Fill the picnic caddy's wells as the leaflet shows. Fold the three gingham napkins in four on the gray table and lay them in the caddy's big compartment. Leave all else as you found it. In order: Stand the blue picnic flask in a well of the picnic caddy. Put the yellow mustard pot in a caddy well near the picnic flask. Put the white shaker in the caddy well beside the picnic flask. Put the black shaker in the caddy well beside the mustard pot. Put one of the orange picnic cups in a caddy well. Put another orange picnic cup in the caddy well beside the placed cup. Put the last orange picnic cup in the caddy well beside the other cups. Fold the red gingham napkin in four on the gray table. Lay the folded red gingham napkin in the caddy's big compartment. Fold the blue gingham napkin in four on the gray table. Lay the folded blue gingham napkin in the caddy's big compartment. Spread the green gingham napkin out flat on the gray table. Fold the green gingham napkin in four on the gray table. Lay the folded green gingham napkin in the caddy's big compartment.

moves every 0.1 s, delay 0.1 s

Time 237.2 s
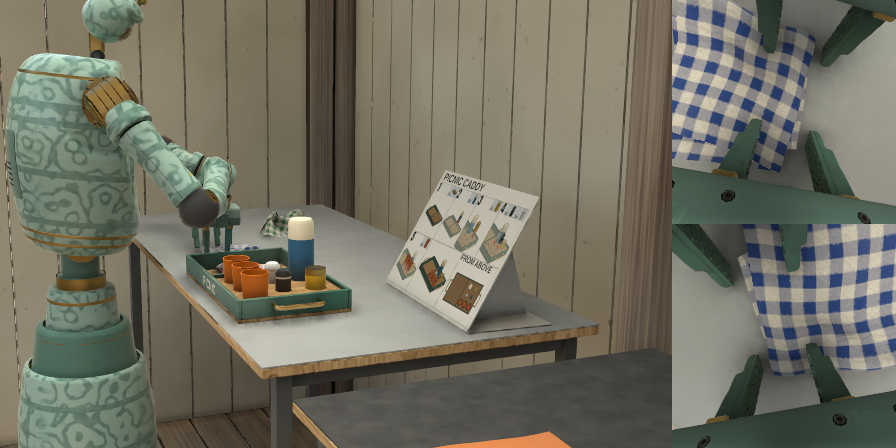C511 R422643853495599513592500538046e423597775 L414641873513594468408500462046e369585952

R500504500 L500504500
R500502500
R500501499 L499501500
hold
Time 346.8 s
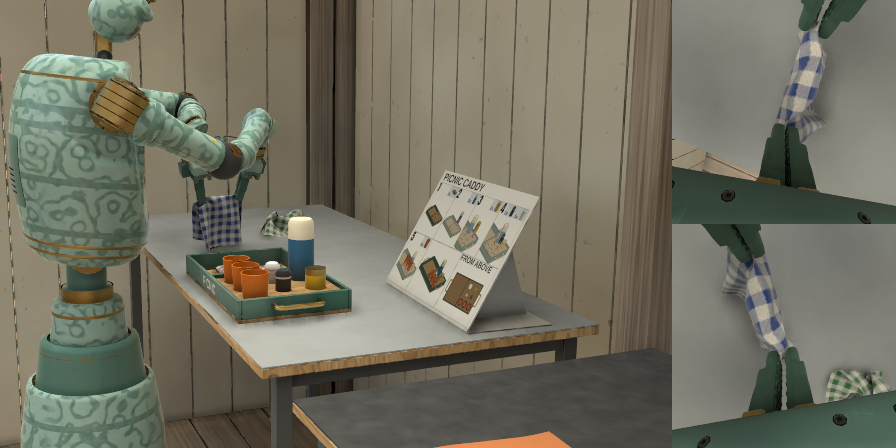C511 R433612890470594519469471591007e433574811 L410611880507594535542529414002e390551931

R502510495 L502510494
R503508494 L502508493
R503506491 L503506491
R504505489 L504505490
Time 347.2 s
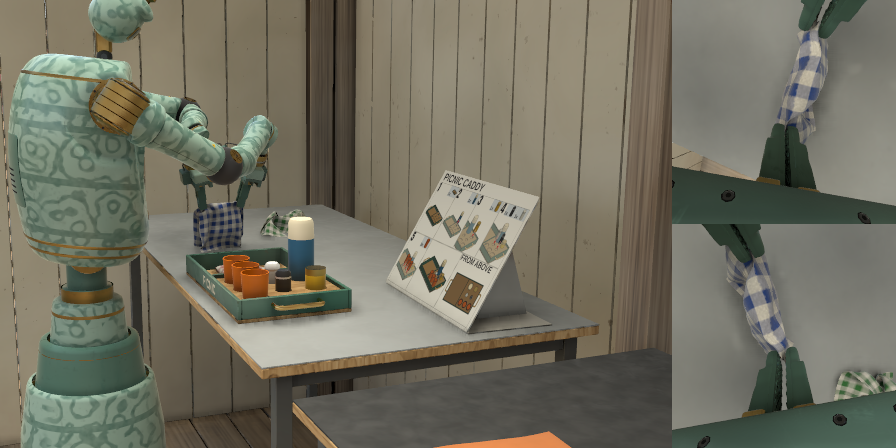C511 R435616887470594519469471591007e433577808 L411615877507594535542529414002e392555929

R505505489 L505505489
R506505488 L506505488
R506506487 L506506487
R507507486 L506507486
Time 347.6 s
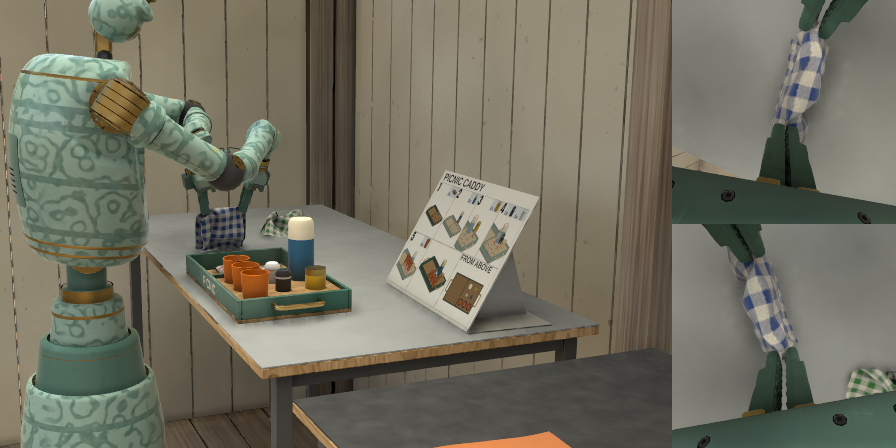C511 R437618882470594520469471591007e435580804 L413617873507594535542529414002e396556925

R507509486 L507509485e508511486
R507511485 L507511484e508514484
R508513483 L507513483e508514482
R509515482501501500500 L508515482501500500500e509513481
